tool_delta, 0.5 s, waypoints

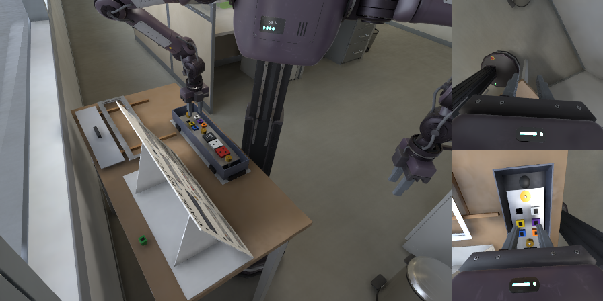R -91 724 1005, 0 100 0, 83 0 56, 38. L 498 565 494, 0 100 0, -17 0 -99, 38. Base. Camera 830, 4 69 73, 100 -6 0

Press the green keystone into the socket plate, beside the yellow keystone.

R536300495500500500500 L499500500500500500500 B500500500
